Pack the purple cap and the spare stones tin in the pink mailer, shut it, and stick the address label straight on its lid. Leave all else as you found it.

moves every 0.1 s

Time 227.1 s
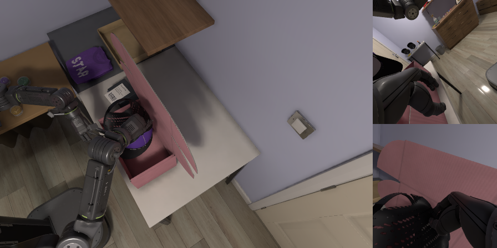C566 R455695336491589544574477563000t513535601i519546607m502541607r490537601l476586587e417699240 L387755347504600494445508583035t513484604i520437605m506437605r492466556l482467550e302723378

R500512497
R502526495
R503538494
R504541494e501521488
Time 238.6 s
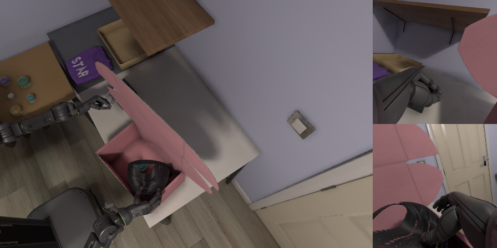C566 R464740284524547585597486480058t513504605i518574606m503575606r490575602l477577591e392749191 L407757385587548484474515405000t512465604i520459605m505459605r492466551l482466546e292759351

hold
hold
hold
hold
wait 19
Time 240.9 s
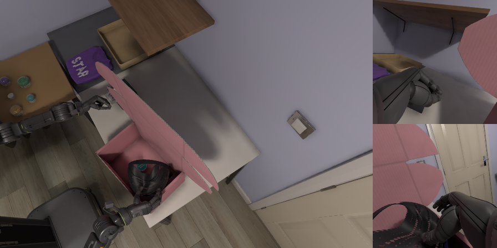C566 R464740284524547585597486480058t513504605i518574606m503575606r490575602l477577591e392749191 L407757385587548484474515405000t512465604i520459605m505459605r492466551l482466546e292759351

hold
hold
hold
hold
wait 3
